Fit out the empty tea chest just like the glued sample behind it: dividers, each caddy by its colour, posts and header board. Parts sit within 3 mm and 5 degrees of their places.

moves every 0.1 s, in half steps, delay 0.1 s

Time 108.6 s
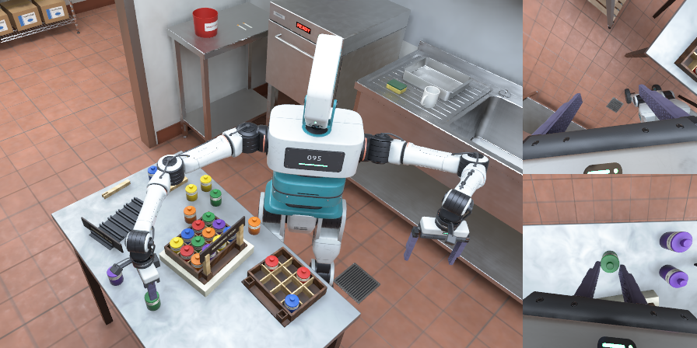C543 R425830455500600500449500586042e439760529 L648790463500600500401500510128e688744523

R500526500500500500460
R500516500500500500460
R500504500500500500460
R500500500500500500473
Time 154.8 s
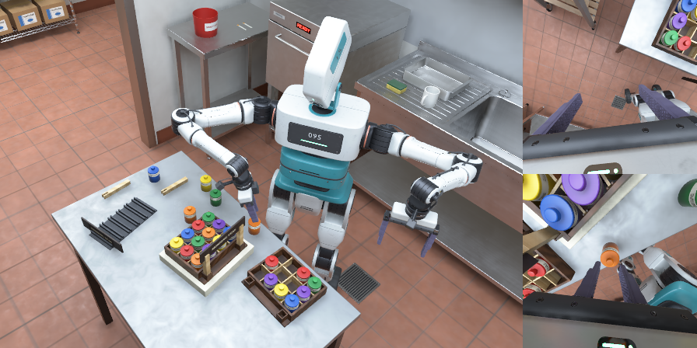C543 R512828538526597500499500600042e442757592 L628790474500600500406500535128e682744522

R501498498
hold
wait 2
R500514500
R501526498
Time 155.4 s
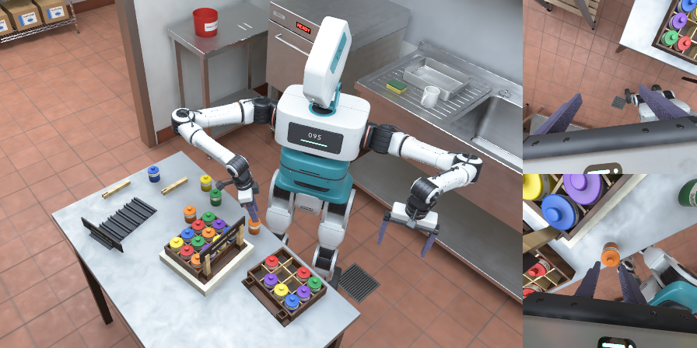C543 R512827538526597500499500600042e442757591 L628790474500600500406500535128e682744522

R501528498
R500524500500500500460
R500514500500500500460
R500504500500500500460
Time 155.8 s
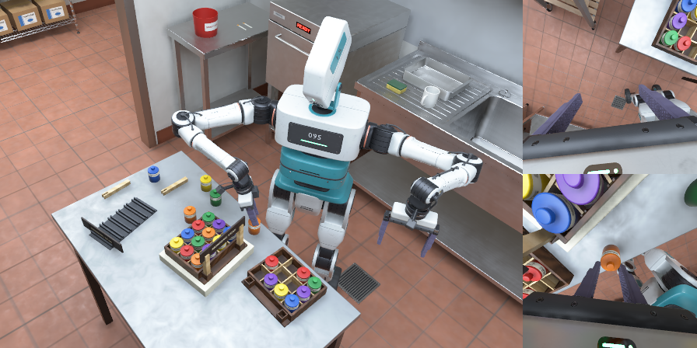C543 R512833538526597501499500600042e442759591 L628790474500600500406500535128e682744522

hold
R500500500500500500467
hold
hold
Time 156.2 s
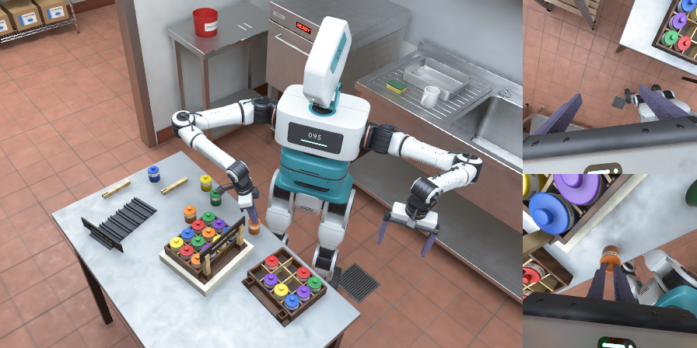C543 R512833538526597501499500600017e442759591 L628790474500600500406500535128e682744522

hold
R500484500
R501468498
R511452491500504500500
R526446479500508500500
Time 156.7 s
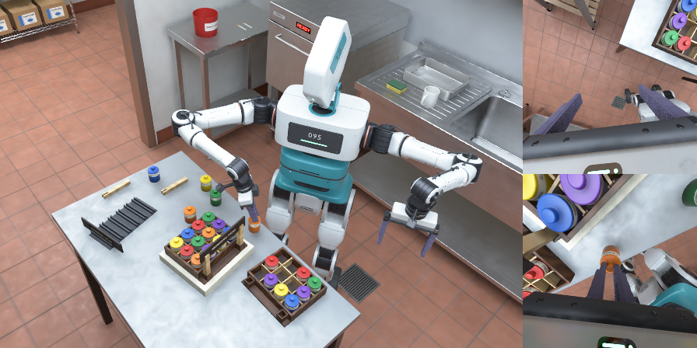C543 R512829538526597500499500600017e442758591 L628790474500600500406500535128e682744522

R548456460500512500500e526472443
R571472442500518500500
R585480427500524500500
R589480418498526499500
